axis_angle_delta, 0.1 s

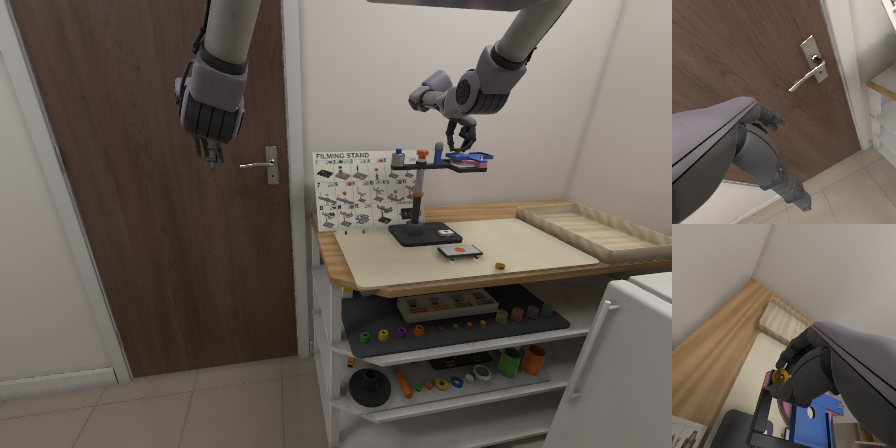R 583 -380 303, 0 0 -100, -15 -99 0, 21, tips 15 27 125, 22 63 125, 5 63 126, -12 43 56, -28 40 51. L 593 424 273, 0 0 -100, -100 0 0, 96, tips 15 12 123, 26 -105 124, 5 -106 125, -16 -106 122, -40 -102 103. Base. Camera -417 247 471, 91 -18 -38, -19 -98 1

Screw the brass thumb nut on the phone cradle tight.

right position: -0.1 0.1 -0.1; rotation: 0.00 0.00 1.00 24.5; gripper: 2.2; thumb: 0.0 -0.1 0.0; index: 0.0 0.1 0.0; middle: 0.0 0.1 0.0; ring: 0.0 0.0 0.0; little: 0.0 0.0 0.0
left position: -0.1 0.0 0.0
base: 0.0 0.0 0.0
